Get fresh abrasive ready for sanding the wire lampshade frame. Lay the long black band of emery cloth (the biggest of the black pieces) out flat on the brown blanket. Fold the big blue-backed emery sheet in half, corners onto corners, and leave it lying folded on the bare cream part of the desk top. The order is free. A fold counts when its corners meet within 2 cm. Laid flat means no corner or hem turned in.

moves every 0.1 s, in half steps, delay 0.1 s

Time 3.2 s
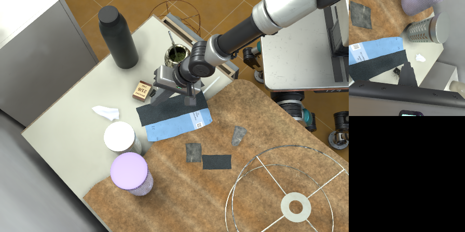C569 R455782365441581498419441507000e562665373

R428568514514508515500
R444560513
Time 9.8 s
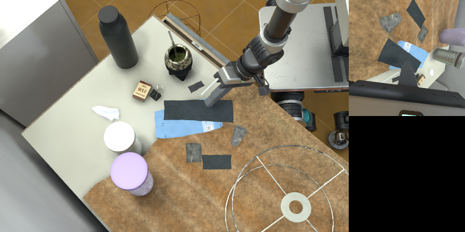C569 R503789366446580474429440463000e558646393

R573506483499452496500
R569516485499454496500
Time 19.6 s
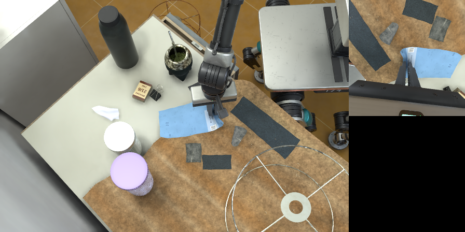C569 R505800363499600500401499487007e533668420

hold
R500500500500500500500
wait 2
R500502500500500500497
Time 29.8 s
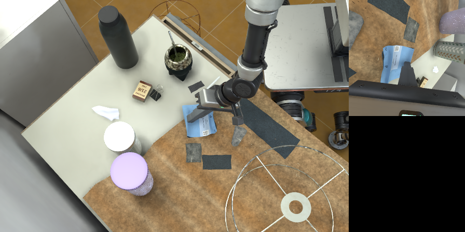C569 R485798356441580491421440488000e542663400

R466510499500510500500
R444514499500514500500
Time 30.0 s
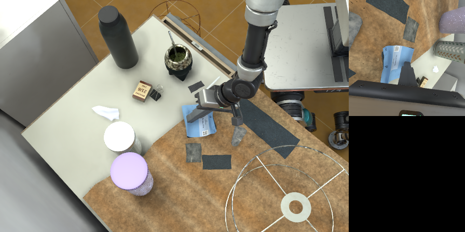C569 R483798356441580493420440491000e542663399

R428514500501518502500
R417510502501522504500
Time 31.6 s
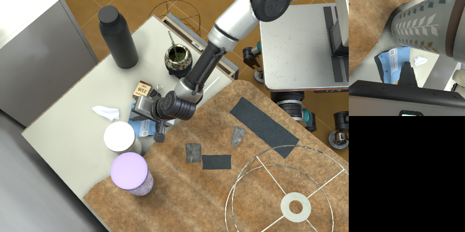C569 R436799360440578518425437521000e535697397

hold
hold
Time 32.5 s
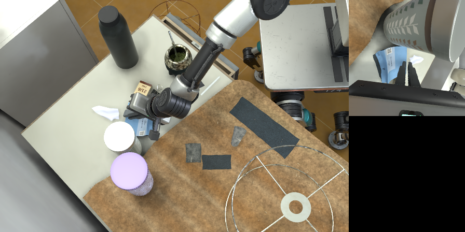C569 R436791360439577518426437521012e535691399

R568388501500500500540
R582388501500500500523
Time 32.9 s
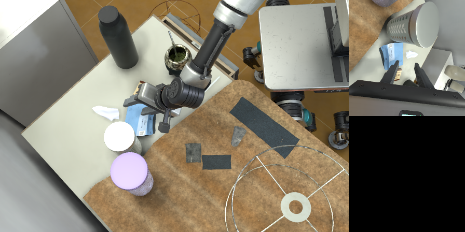C569 R447774360439577517426436521073e538669402

R583402503502502499507
R568420501
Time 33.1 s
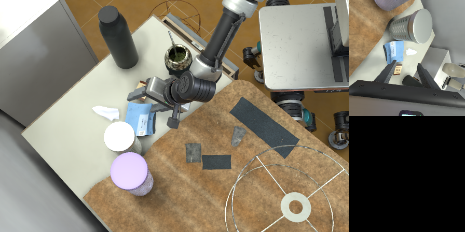C569 R453766360438577517426436522080e542659403

R550442500
R530466502
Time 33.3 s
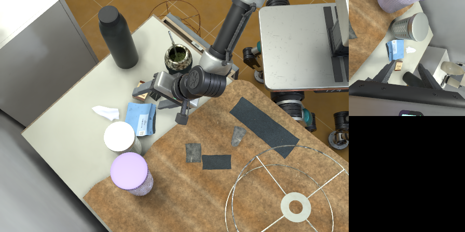C569 R459760360439577518426436521080e545654404

hold
R506494501
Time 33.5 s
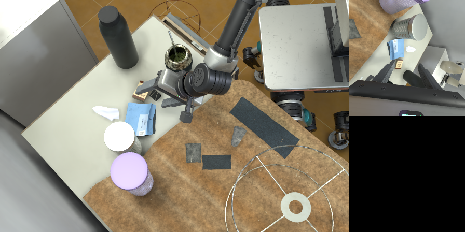C569 R460758361439577518426436522080e546652405

hold
hold
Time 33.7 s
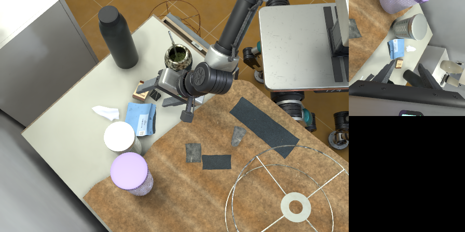C569 R460758361439577518426436522080e546652405

hold
hold
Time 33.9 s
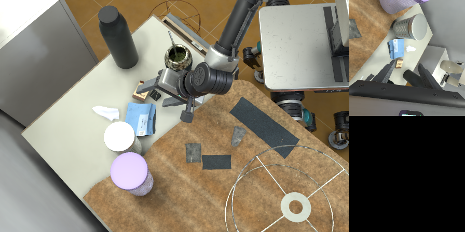C569 R460758361439577518426436522080e546652405

hold
hold
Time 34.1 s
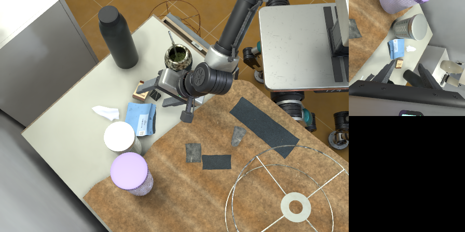C569 R460758361439577518426436522080e546652405

hold
hold
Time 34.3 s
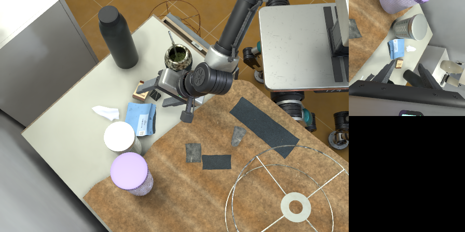C569 R460758361439577518426436522080e546652405

done
